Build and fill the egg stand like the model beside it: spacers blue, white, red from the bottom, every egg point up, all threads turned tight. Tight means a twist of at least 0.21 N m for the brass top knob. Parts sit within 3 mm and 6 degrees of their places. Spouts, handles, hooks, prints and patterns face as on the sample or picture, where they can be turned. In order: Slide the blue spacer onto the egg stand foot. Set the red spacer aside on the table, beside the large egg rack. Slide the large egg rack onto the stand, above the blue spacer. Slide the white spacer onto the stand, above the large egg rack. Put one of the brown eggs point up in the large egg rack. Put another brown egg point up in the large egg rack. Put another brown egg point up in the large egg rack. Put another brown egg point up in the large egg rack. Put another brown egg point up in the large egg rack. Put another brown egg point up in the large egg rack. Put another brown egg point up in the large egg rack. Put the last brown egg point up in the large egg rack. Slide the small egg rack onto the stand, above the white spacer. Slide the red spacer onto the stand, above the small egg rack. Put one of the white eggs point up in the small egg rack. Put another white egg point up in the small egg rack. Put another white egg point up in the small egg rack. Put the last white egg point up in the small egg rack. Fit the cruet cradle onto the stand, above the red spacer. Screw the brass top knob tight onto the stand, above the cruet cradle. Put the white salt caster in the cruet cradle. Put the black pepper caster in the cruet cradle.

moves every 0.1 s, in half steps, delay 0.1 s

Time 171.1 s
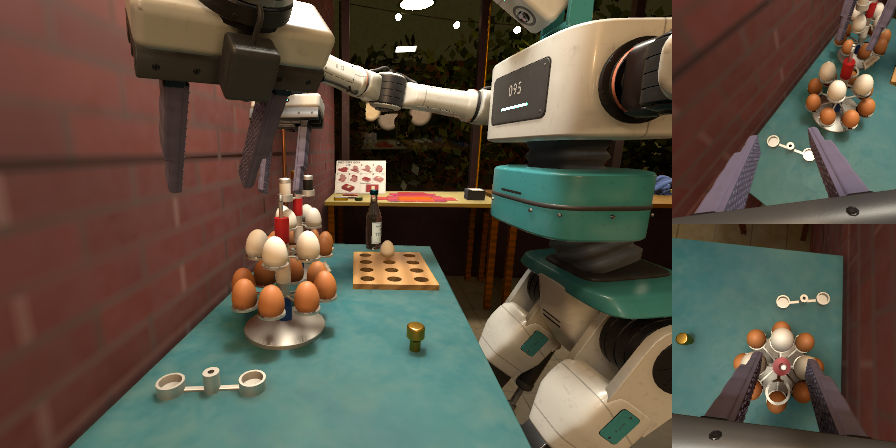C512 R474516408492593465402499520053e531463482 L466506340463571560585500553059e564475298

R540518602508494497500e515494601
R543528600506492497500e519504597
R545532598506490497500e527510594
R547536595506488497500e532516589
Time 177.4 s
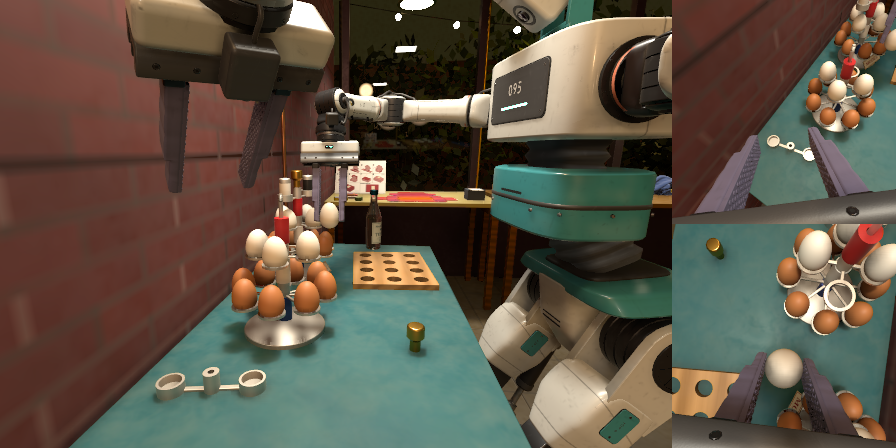C512 R493537441497597474401501513043e539470519 L466506340463571560585500553059e564475298

R437498420498512502500
R442508428498510502500
R449516441500506502500
R464518462
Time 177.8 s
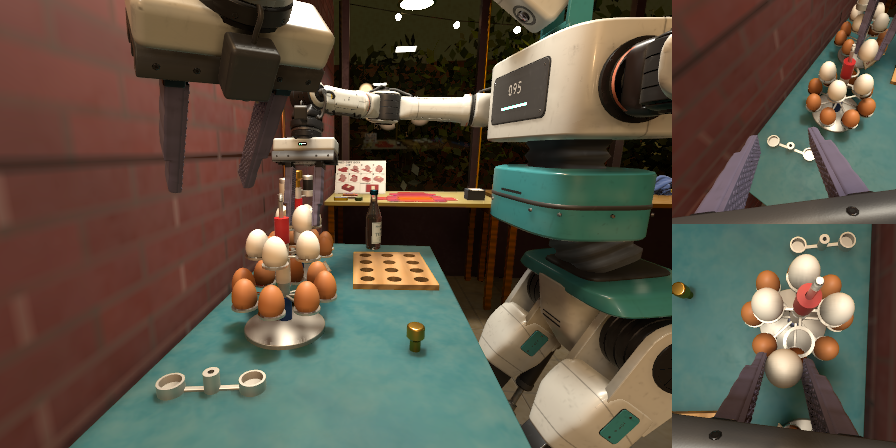C512 R480537423495597475402501522043e532471497 L466506340463571560585500553059e564475298

R480518484
R492512497
hold
hold
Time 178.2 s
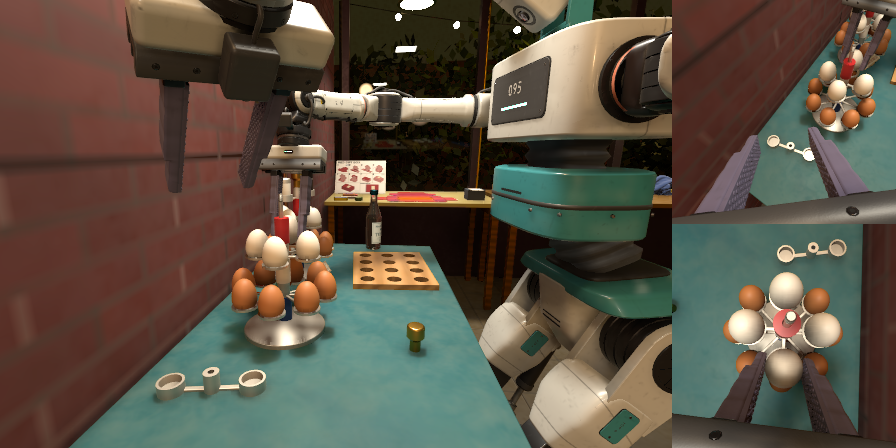C512 R474540418494597475403500523043e531473488 L466506340463571560585500553059e564475298

R500508502
R500516502
R500520502
R500518502
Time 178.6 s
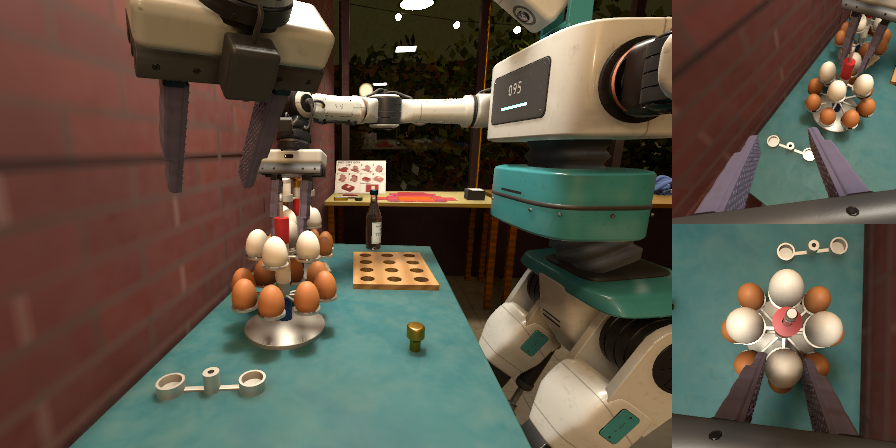C512 R474543418494597475403500523043e531474488 L466506340463571560585500553059e564475298

R500512500
hold
hold
hold
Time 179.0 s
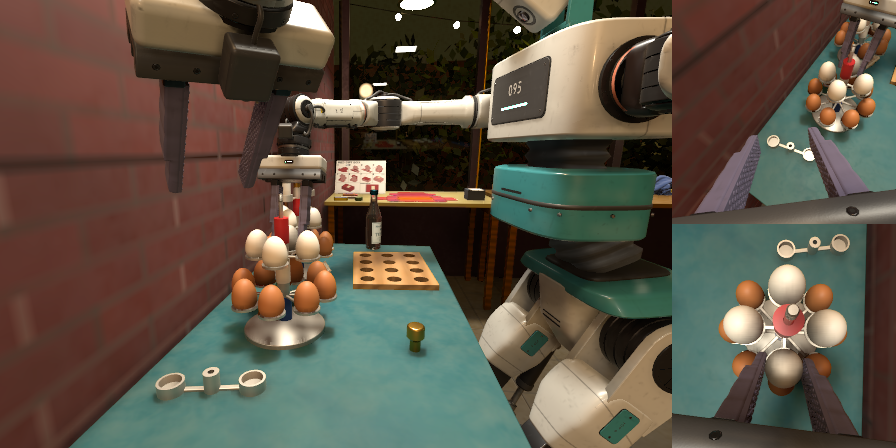C512 R474545418494597475403500523043e531475488 L466506340463571560585500553059e564475298

R500500500500500500516 L500500500500500500484
hold
hold
hold
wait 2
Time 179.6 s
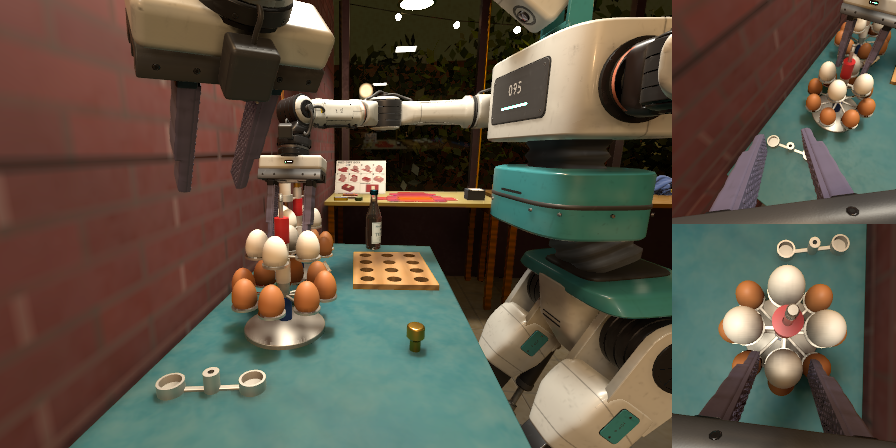C512 R474545418494597475403500523059e531475488 L466506340463571560585500553043e564475298

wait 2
R500488502 L496510502498498500500
R500472502 L493522507496492498500
R500452502498506500500 L488544515491486495500
R499434506496514500500 L483566524489480491500
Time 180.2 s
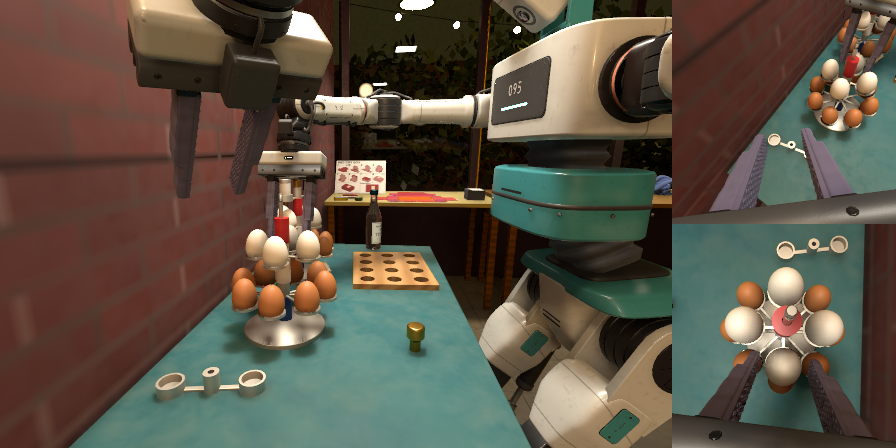C512 R474542418494597475403500523059e531474489 L465508341462572558584500555043e564475298

R497420527496522500500 L477582533489476489500
R497416549496530502500e512448555 L474588535487472489500
R497420565494536503500 L474588539487470487500
R494428577494536503500 L474588541487472487500
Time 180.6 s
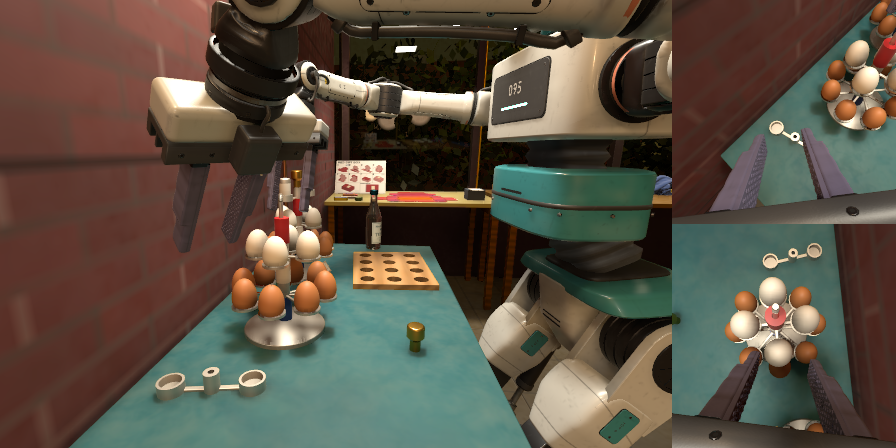C512 R474525424489596474408500538059e532465497 L460525347459580544573500569043e561478300

R493440585494536503500 L474588541486472485500e454506541
R494448591494536503500 L474586541488470485500e449506550
R495454597496536502500 L478584539490470485500
R493460599496536502500 L484590536490472485500
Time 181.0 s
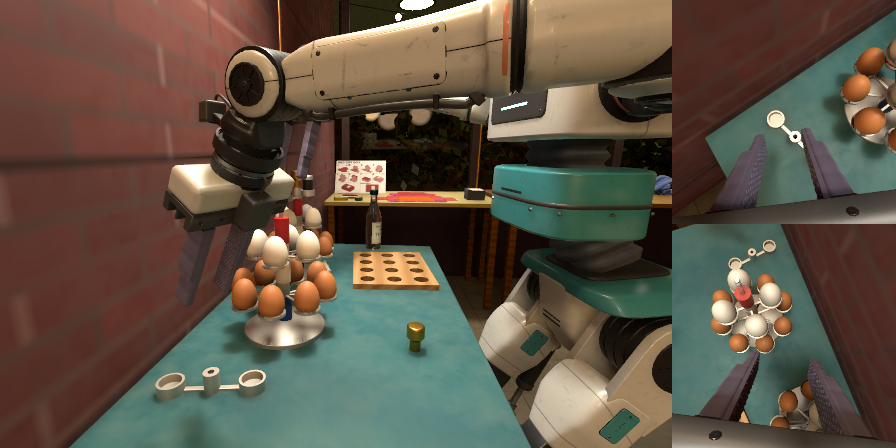C512 R473511442478594474422500563059e539458514 L454545356460588527556500583043e551480310

R493468601496536502500 L487586528492474487500
R491474604496534504500 L492576517493476489500
R492480606497534506500 L497554506495484491500
R492486608497536506500 L500534502497490494500
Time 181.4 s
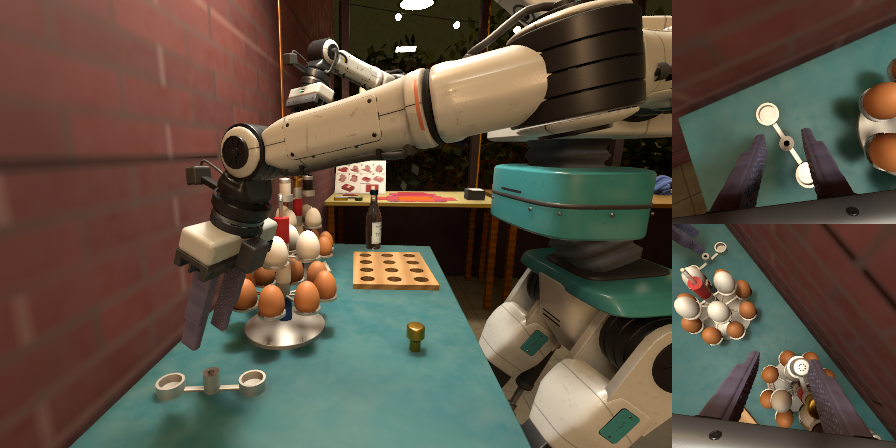C512 R471504465469592478442500582059e548456528 L451563363466593514538500592043e541485322

R492494608497536506500 L502514500
R490500608499536506500e545502543 L502504500
R490508608499536506500
R490512608499534508500
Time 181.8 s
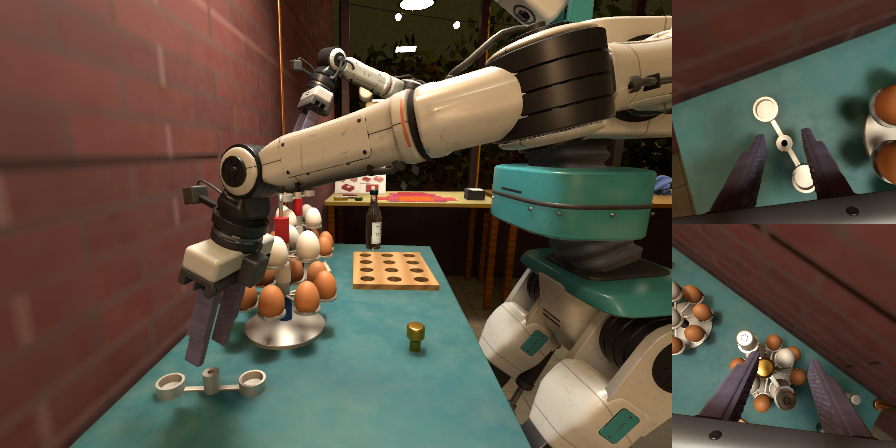C512 R469502489459590485467500594059e558457540 L452568363468594511534500594043e540487325

R491520600499532508500
R491522585499530506500
R492518557500522504500
R496512533500512504500
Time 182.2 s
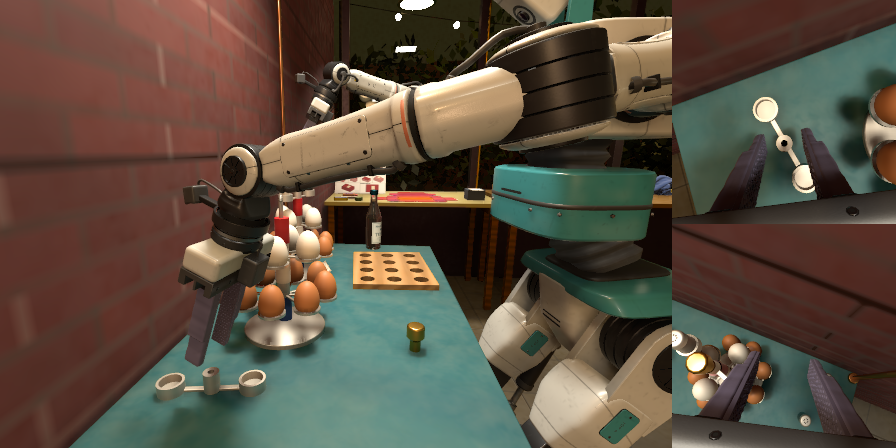C512 R467506511452587495491501600059e566460547 L452568363468594512534500594043e540487325

R500506514
hold
R500500500502500500500
hold
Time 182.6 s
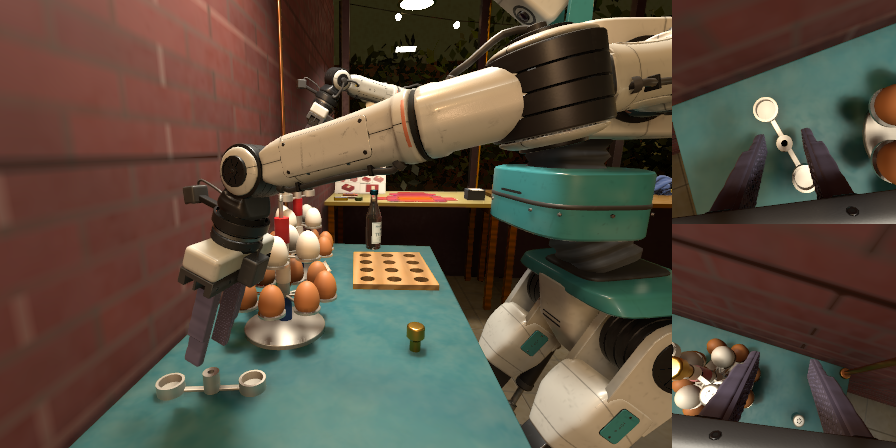C512 R467507515450587498497501600059e567462548 L452568363468594512534500594043e540487325

L500502500
L498512500
L498524500
L500540500
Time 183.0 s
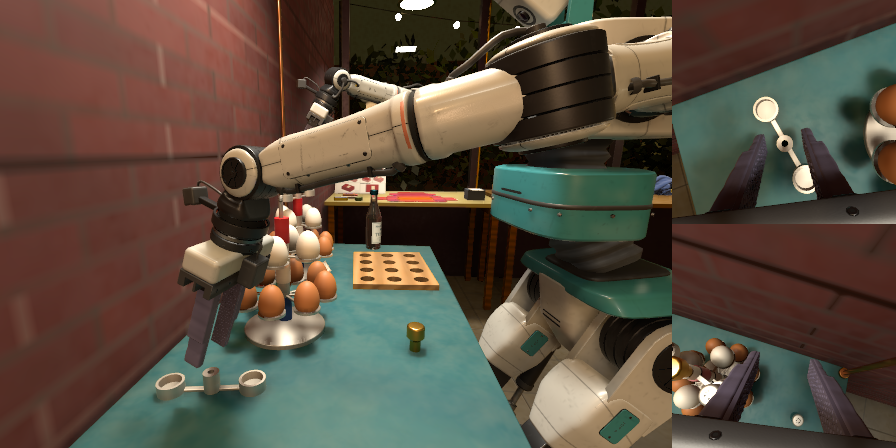C512 R467507515450587499497500600059e567461548 L451569363468594512534500594043e540488325

L500550498
L500546500
L500530500
L500514500
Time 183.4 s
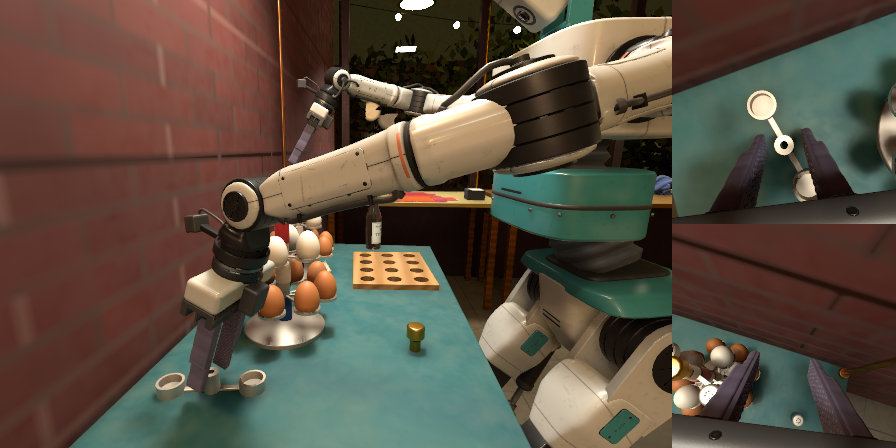C512 R467507515450587499497500600059e567461548 L451578363468594512534500594043e540492328

hold
hold
L500500500500500500460
L500500500500500500460
L500500500500500500460
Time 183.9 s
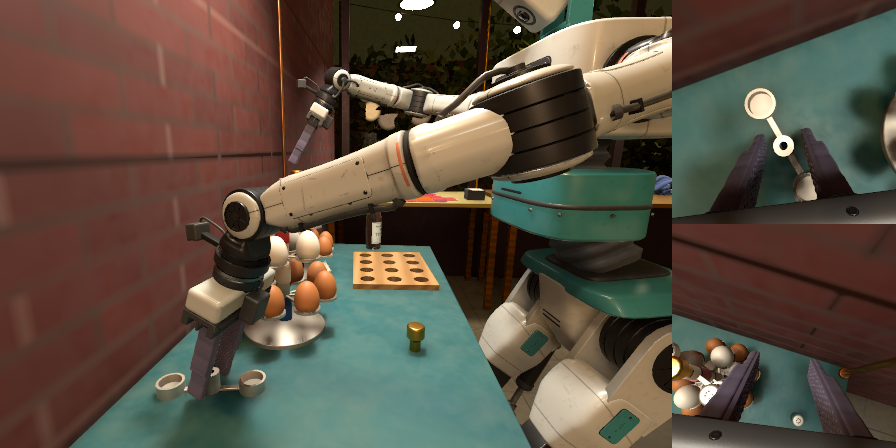C512 R467507515450587499497500600059e567461548 L451580363468594512534500594043e540493329

hold
L500500500500500500469
hold
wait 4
L500488500
